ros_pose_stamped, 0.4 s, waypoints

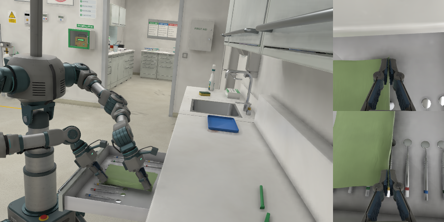R 538 -71 35, 54 32 -78, 50 -86 -1, 2. L 703 1 34, 48 17 -86, 34 -94 0, 2. Base. Camera 1228 -785 609, -49 83 -27, 84 53 9
right_pose: {position: {x: 0.5376, y: -0.0709, z: 0.0352}, orientation: {x: -0.911, y: -0.246, z: -0.318, w: 0.089}}
right_gripper: {position: 0.0021}
left_pose: {position: {x: 0.7029, y: 0.0010, z: 0.0343}, orientation: {x: -0.950, y: -0.167, z: -0.261, w: 0.044}}
left_gripper: {position: 0.0023}
base: {forward: 0.0000, left: 0.0000, turn_left: 0.000}

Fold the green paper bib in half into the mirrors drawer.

right_pose: {position: {x: 0.5377, y: -0.0721, z: 0.0357}, orientation: {x: -0.911, y: -0.246, z: -0.317, w: 0.089}}
right_gripper: {position: 0.0132}
left_pose: {position: {x: 0.7035, y: -0.0001, z: 0.0353}, orientation: {x: -0.950, y: -0.167, z: -0.261, w: 0.044}}
left_gripper: {position: 0.0134}
base: {forward: 0.0000, left: -0.0001, turn_left: 0.000}
